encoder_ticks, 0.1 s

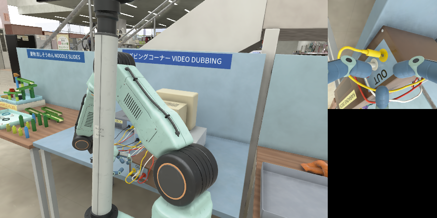R joints -75 47 106 -58 61 131, 248 380 88, 59 -37 -72, 77 -2 64, 31, tips 0 -23 133, 20 11 132, -21 12 133. Torso joints 295. Base. Camera -411 -118 622, 87 40 -29, 43 -90 4
1195,2577,3257,1385,2738,3539,31,0,-23,133,20,11,132,-21,12,133,295,0,0,2048

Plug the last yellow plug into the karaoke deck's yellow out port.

1162,2659,3193,1356,2828,3620,30,0,-23,133,20,11,132,-21,12,133,295,0,0,2048
